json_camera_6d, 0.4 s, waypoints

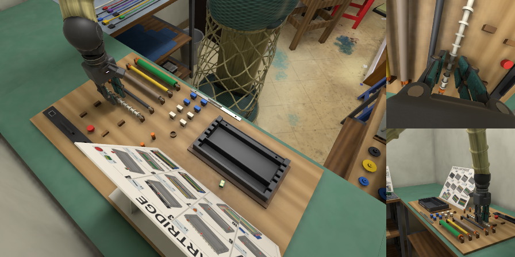R -277 -120 694, -1 53 85, -64 65 -41, 30. Camera 585, 1 -52 -85
{"arm": {"position": [-0.277, -0.120, 0.694], "rotation": [0.772, 0.545, -0.327, -0.635, 0.653, -0.411], "gripper": 0.030}}

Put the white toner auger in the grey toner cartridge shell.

{"arm": {"position": [-0.278, -0.120, 0.693], "rotation": [0.772, 0.545, -0.328, -0.636, 0.653, -0.413], "gripper": 0.011}}
